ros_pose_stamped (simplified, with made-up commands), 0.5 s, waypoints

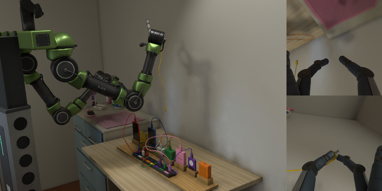R 666 -221 673, 57 77 28, -29 -13 95, 47, tips 0 -8 146, 12 102 130, -12 11 146. L 703 93 302, 72 -23 -66, 55 77 33, 66, tips 0 21 145, 12 -103 128, -12 -21 146. Base. Camera -616 -1528 748, 66 72 -23, 73 -68 -5
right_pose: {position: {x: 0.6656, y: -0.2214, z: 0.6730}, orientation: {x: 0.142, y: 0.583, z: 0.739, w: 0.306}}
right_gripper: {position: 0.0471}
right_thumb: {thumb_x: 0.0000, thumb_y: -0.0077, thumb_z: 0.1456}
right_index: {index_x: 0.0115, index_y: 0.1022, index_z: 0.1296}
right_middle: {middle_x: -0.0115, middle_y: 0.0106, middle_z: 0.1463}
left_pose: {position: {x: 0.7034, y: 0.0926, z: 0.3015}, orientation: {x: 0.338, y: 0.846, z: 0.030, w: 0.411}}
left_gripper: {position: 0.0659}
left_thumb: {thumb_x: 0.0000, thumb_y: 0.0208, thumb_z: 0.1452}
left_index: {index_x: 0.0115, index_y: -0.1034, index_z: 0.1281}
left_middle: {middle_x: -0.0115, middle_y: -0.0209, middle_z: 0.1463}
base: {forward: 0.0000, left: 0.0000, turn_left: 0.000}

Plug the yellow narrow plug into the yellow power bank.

right_pose: {position: {x: 0.6655, y: -0.2215, z: 0.6731}, orientation: {x: 0.142, y: 0.583, z: 0.739, w: 0.306}}
right_gripper: {position: 0.0316}
right_thumb: {thumb_x: 0.0000, thumb_y: -0.0030, thumb_z: 0.1438}
right_index: {index_x: 0.0115, index_y: 0.1036, index_z: 0.1279}
right_middle: {middle_x: -0.0115, middle_y: 0.0022, middle_z: 0.1430}
left_pose: {position: {x: 0.7033, y: 0.0925, z: 0.3015}, orientation: {x: 0.338, y: 0.846, z: 0.030, w: 0.411}}
left_thumb: {thumb_x: 0.0000, thumb_y: 0.0206, thumb_z: 0.1451}
left_index: {index_x: 0.0115, index_y: -0.1034, index_z: 0.1282}
left_middle: {middle_x: -0.0115, middle_y: -0.0210, middle_z: 0.1462}
base: {forward: 0.0001, left: 0.0001, turn_left: 0.000}
